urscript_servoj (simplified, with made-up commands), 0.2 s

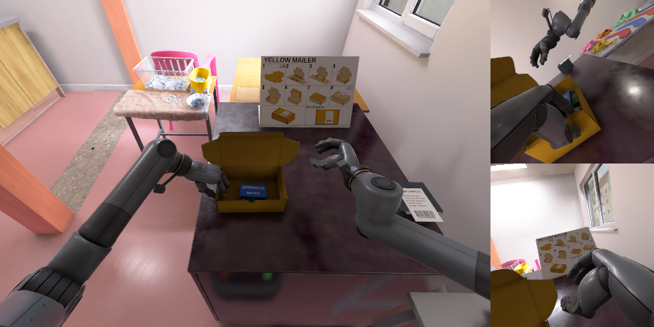R joints 7 69 -38 120 -22 -36 144, 589 -208 1040, 59 58 -57, 79 -56 25, 33, tips 16 22 123, 26 71 124, 6 71 124, -13 40 66. L joints 24 29 -20 96 80 -79 -58, 540 86 912, 0 -24 -97, -3 97 -24, 4, tips 17 -34 123, 24 -54 124, 6 -55 124, -13 -42 56. Torso joints 720. Base. Head 0 46. Camera 131 0 1476, 70 0 -72, 0 -100 0
right: servoj([0.1279, 1.2028, -0.6586, 2.0945, -0.3884, -0.6249, 2.5137])
right: rq_move(168)
right: set_thumb([0.016, 0.022, 0.123])
right: set_index([0.026, 0.071, 0.124])
right: set_middle([0.006, 0.071, 0.124])
right: set_ring([-0.013, 0.040, 0.066])
left: servoj([0.4246, 0.5133, -0.3541, 1.6685, 1.4026, -1.3784, -1.0040])
left: rq_move(245)
left: set_thumb([0.017, -0.034, 0.123])
left: set_index([0.024, -0.054, 0.124])
left: set_middle([0.006, -0.055, 0.124])
left: set_ring([-0.013, -0.042, 0.056])
set_torso([0.720])
set_base([0.000, 0.000, 0.0000])
set_head([0.0004, 0.8015])

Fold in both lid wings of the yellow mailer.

right: servoj([0.1446, 1.1658, -0.6492, 2.0620, -0.2844, -0.6411, 2.5499])
right: set_thumb([0.017, 0.022, 0.123])
right: set_middle([0.006, 0.072, 0.124])
right: set_ring([-0.013, 0.041, 0.066])
left: servoj([0.4240, 0.5134, -0.3531, 1.6688, 1.4040, -1.3781, -1.0048])
left: rq_move(255)
left: set_thumb([0.021, -0.064, 0.110])
left: set_index([0.023, -0.038, 0.117])
left: set_middle([0.006, -0.039, 0.116])
set_base([0.000, 0.000, 0.0003])
